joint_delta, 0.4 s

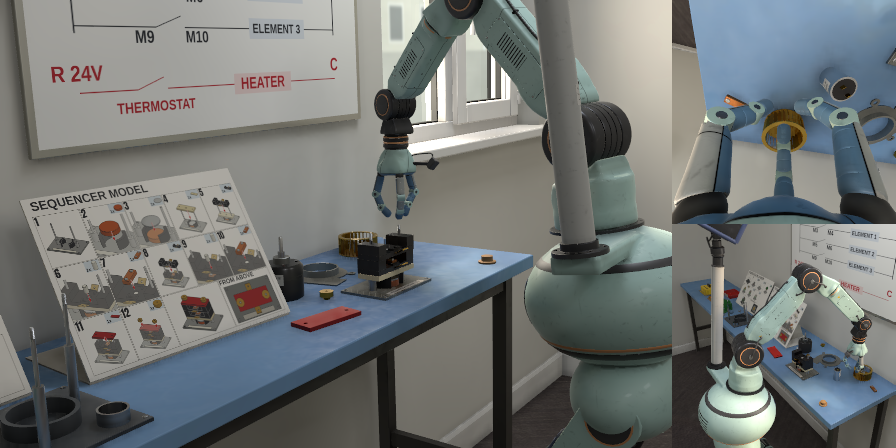R joints 16 30 99 4 44 -93, 478 -137 106, 0 1 -100, 28 96 1, 29, tips 0 -23 146, 19 11 147, -20 11 146. Torso joints 279. Base. Camera -562 1434 445, 60 -77 -19, -79 -61 -4

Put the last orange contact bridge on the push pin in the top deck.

R560622341501537403501i500500500m500500500 B500500500
